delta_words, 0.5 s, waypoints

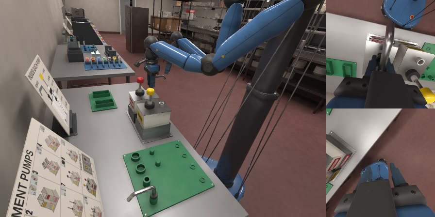R 63 366 1117, -16 99 4, 21 -1 98, 54. L -36 377 880, 5 100 2, 44 0 -90, 26. Base. Camera 589, 5 52 85, 100 -9 0

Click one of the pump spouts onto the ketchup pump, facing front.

R right 0 tipaway 0 L down 11 close 26 B500500500
